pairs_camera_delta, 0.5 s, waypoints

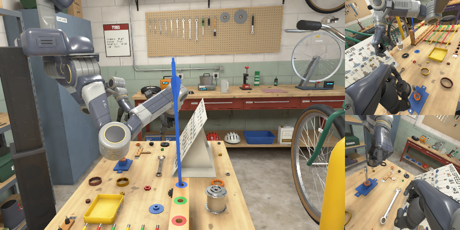R -49 77 1051, -23 94 25, -3 -26 97, 23, tips 16 21 107, 16 73 108, 6 44 74, -10 40 66, -22 39 60. L -228 59 1147, -16 99 -2, -83 -12 54, 17, tips 17 -25 107, 17 -68 108, 6 -45 63, -10 -43 56, -22 -42 51. Base. Camera 1393, -3 -97 -26

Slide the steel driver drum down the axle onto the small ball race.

R: position x=+0 y=+0 z=+0 rotation rx=-0.3 ry=+0.1 rz=-0.2 grip=+1 thumb thumb_x=+0 thumb_y=-1 thumb_z=+1 index index_x=+0 index_y=+0 index_z=+0 middle middle_x=+0 middle_y=+0 middle_z=+0 ring ring_x=+0 ring_y=+0 ring_z=+0 little little_x=+0 little_y=+0 little_z=+0 | L: position x=-16 y=+10 z=-23 rotation rx=-1.1 ry=+0.2 rz=-0.2 grip=-15 thumb thumb_x=+1 thumb_y=-11 thumb_z=-4 index index_x=+2 index_y=+10 index_z=-5 middle middle_x=+0 middle_y=+0 middle_z=+0 ring ring_x=+0 ring_y=+0 ring_z=+0 little little_x=+1 little_y=+1 little_z=+1 | base forward=+1 left=+0 turn_left=+0.1
